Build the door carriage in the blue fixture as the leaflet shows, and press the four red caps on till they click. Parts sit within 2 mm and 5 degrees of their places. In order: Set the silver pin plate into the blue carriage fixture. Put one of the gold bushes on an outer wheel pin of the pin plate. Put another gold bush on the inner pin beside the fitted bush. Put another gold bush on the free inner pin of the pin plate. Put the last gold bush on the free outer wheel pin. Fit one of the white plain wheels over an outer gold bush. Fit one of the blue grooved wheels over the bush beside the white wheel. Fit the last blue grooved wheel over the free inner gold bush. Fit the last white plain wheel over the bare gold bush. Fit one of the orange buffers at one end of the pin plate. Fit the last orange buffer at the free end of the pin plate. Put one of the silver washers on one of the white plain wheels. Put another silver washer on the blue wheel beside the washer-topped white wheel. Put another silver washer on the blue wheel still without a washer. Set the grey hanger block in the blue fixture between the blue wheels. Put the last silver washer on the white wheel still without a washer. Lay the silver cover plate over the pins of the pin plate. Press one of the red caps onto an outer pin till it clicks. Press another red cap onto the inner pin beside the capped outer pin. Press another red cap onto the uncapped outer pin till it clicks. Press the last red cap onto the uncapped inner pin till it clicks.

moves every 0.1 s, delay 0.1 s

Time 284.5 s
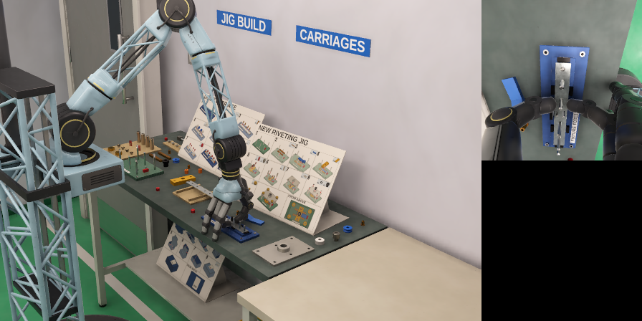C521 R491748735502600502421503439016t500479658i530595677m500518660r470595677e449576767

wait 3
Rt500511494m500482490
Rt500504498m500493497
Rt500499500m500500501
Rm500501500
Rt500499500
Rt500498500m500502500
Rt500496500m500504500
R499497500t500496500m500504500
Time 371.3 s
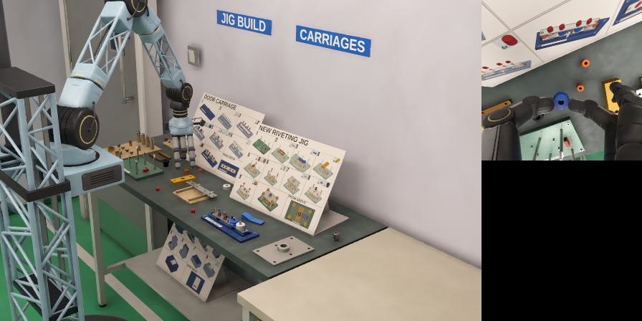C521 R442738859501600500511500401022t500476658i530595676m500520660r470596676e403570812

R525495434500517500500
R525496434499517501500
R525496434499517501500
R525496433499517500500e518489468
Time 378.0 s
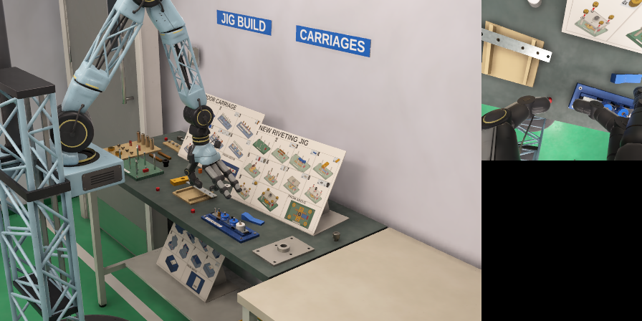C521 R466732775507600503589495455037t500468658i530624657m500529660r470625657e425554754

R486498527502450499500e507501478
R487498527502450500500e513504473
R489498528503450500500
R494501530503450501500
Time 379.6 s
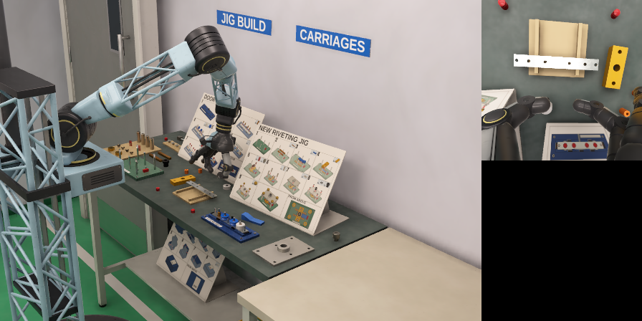C521 R477741825482598488426495567037t500469658i530624657m500529660r470625657e474603741

R520506499500478500500
R520506493500483500500
R518507489501487500500e506511491
R512509491501492500500
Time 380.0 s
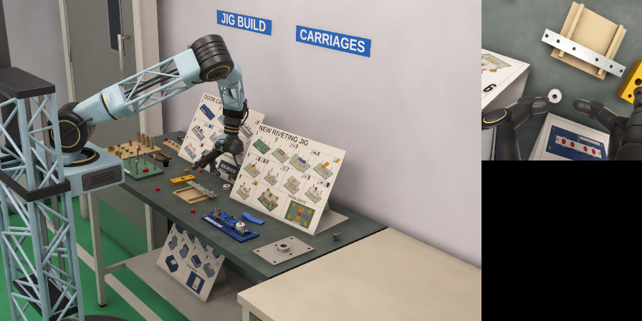C521 R485744822484598485413493548037t500469658i530624657m500529660r470625657e477609740

R506512495
R501510499
hold
hold
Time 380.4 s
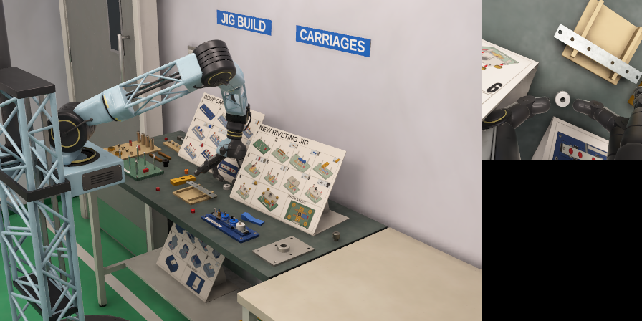C521 R485747821485598485412493547037t500469658i530624657m500529660r470625657e478611740

R500500500
hold
R499503501
R499508503
R499511503
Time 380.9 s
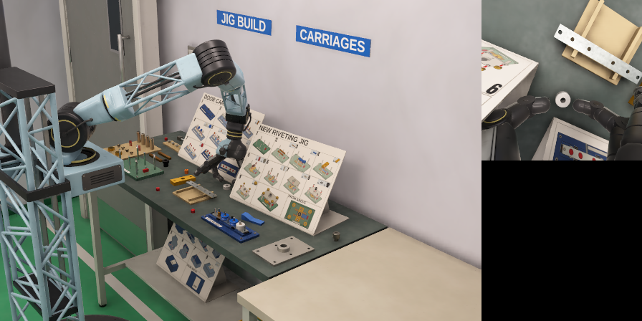C521 R485748821485598485412494547037t500469658i530624657m500529660r470625657e479612741

R499512501
R500510500
R500507500
R500503500
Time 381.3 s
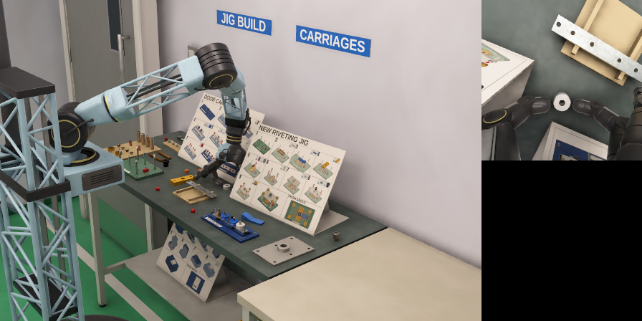C521 R485753822485598484412494547037t500469658i530624657m500529660r470625657e480614742

hold
Rt500499501
hold
Rm500499500
Rt500503501m500496500
R499500500t500504501m500495500
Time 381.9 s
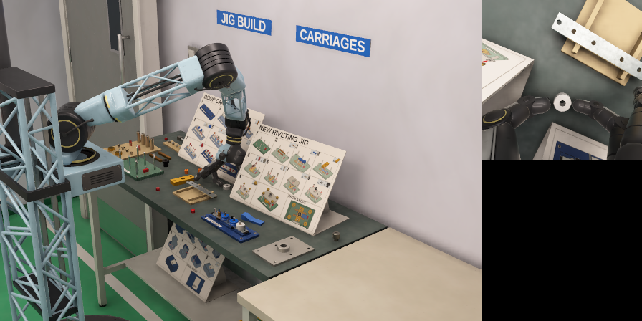C521 R485753822485598485412494547036t500469657i530624657m500528660r470625657e479614742

R499499500m500495500
Rt500504500m500495500
Rt500503500m500495500
Rt500503500m500498500
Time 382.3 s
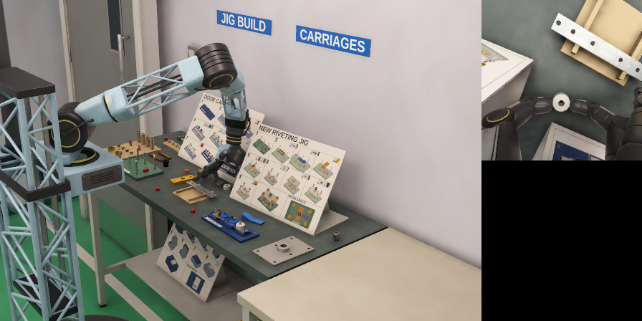C521 R485753822485598485412494547026t500473658i530624657m500522661r470625657e479614742

Rt500500499i500499501m500497498r500499501
Rt500502498i500496504m500494496r500493506
Rt500504497i500493506m500490495
Ri500492506r500492506
Rt500506498i500492506m500491497r500492506
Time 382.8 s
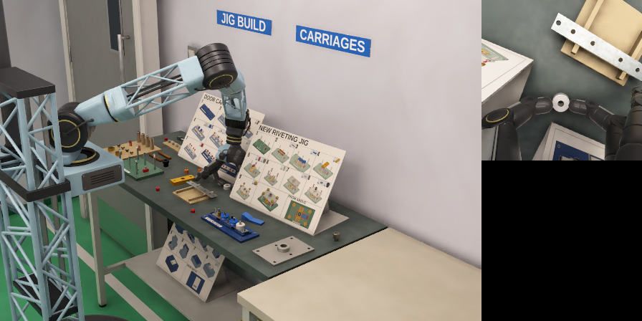C521 R485753822485598485412494547024t500473657i530618662m500521659r470618662e479614742

R500495500i500492506r500492506
R500488500i500492505r500492505e498495496
R498482500499498500500i500492505r500492505e496491496
R495479501499496500500i500492505r500492505e495488499
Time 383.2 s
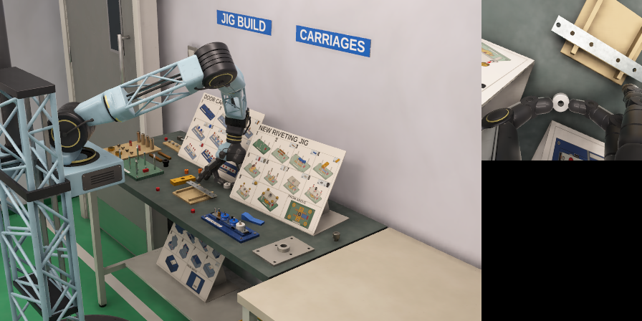C521 R485749822485598484412494546024t500474658i530608669m500521660r470608669e479612741

R488480501498490500500i500492505m500491496r500492505e493485503
R480481500498484499500i500492505r500492505e492484506
R473483492497479499500i500492504r500493504e491482502
R470483481497475498500
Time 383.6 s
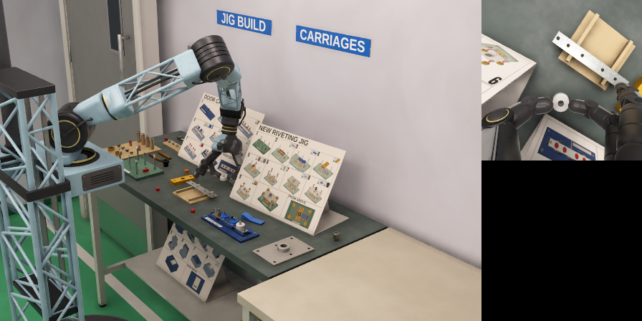C521 R477741821490597479404496527024t500474658i530599675m500521660r470599675e475605742

R475485465498473498500
R483488450499474499500
R494492439500476500500e485477452
R504495434500478501500e485482443
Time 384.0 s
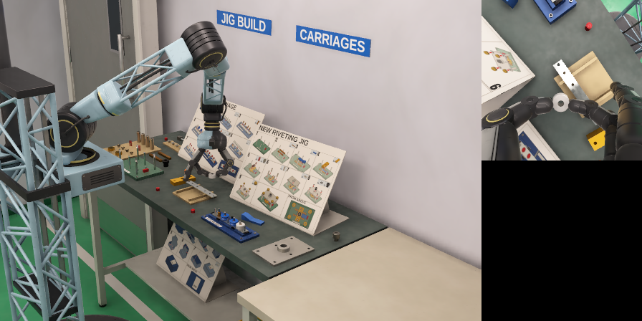C521 R470736805500597476400499493024t500474658i530596676m500521660r470597676e468593730

R509497433500479501500e482485442
R511498434500480501500e478485443
R512499435501481501500e476487445
R513499437500482501500e474488447
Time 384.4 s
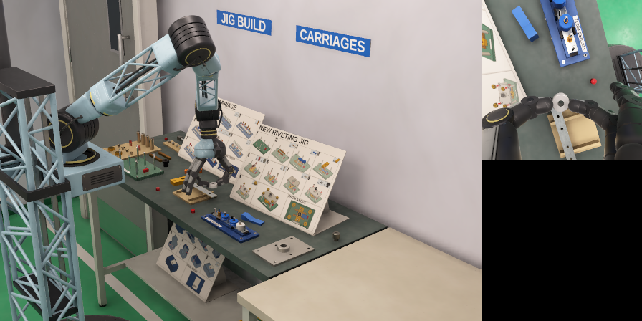C521 R474734774507598479409498459024t500474658i530596676m500521660r470597676e459587705

R511501441500483501500e475491452
R509505450500486501500e479496461
R507508463500489501500e487500472
R504512480e497506487
